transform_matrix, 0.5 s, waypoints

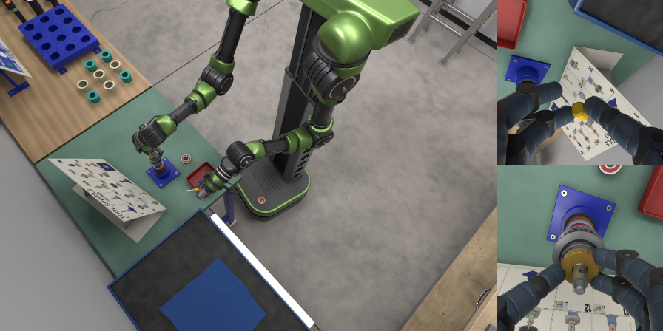R 620 -86 1051, 0 0 -100, -57 82 0, 21, tips 0 -21 144, 12 19 146, -12 15 145. L 525 183 1131, 51 -27 -82, 75 61 26, 12, tips 0 12 146, 12 -24 147, -12 -11 147. Base. Camera 592 595 2257, -23 -33 -92, -86 51 3
right matrix: -0.818 -0.575 0.002 0.620 -0.575 0.818 0.004 -0.086 -0.004 0.003 -1.000 1.051; gripper: 0.021; thumb: 0.000 -0.021 0.144; index: 0.012 0.019 0.146; middle: -0.012 0.015 0.145
left matrix: -0.427 0.750 0.506 0.525 0.744 0.609 -0.275 0.183 -0.514 0.259 -0.818 1.131; gripper: 0.012; thumb: 0.000 0.012 0.146; index: 0.012 -0.024 0.147; middle: -0.012 -0.011 0.147
base: 0.000 0.000 0.000

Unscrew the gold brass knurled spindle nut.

right matrix: -0.544 -0.839 0.004 0.620 -0.839 0.544 0.003 -0.086 -0.004 -0.002 -1.000 1.052; gripper: 0.003; thumb: 0.000 0.008 0.130; index: 0.012 -0.009 0.133; middle: -0.012 -0.004 0.137
left matrix: -0.426 0.750 0.506 0.525 0.744 0.609 -0.275 0.183 -0.514 0.260 -0.818 1.131; gripper: 0.000; thumb: 0.000 0.004 0.143; middle: -0.012 0.001 0.143
